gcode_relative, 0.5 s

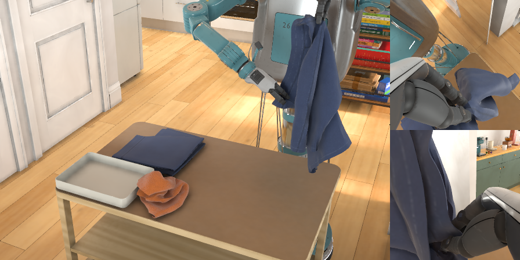R 470 55 1153, -44 56 -70, 77 64 3, 0, tips 15 38 125, 25 48 125, 4 49 126. L 427 130 1406, 60 4 -80, 80 0 60, 0, tips 17 -36 126, 22 -52 126, 4 -49 126. Base. Camera 1934 425 1829, -80 -38 -47, -43 90 0

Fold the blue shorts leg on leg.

T1 G91 G1 X1.7 Y-23.9 Z19.8 A-3.7 B-5.5 C-4.9 S0.0
T2 G91 G1 X7.4 Y4.4 Z-1.6 A-5.9 B2.2 C9.4 S0.0
